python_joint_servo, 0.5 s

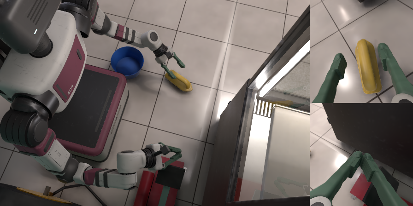R joints 9 13 110 -144 64 -8, 500 -112 345, 72 43 -54, 38 -90 -21, 0. L joints -8 23 59 -74 31 -100, 412 328 127, 75 -29 -59, -37 -93 0, 60. Torso joints 189. Camera 451 -321 1379, -7 34 -94, 96 27 2
right.servo_j([0.156, 0.229, 1.911, -2.505, 1.116, -0.148])
right.gripper.move(0.000)
left.servo_j([-0.140, 0.409, 1.032, -1.286, 0.540, -1.753])
left.gripper.move(0.060)
torso.move(0.189)

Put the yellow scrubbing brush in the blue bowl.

right.servo_j([0.155, 0.228, 1.910, -2.505, 1.114, -0.150])
left.servo_j([-0.024, 0.335, 0.774, -1.092, 0.558, -2.037])
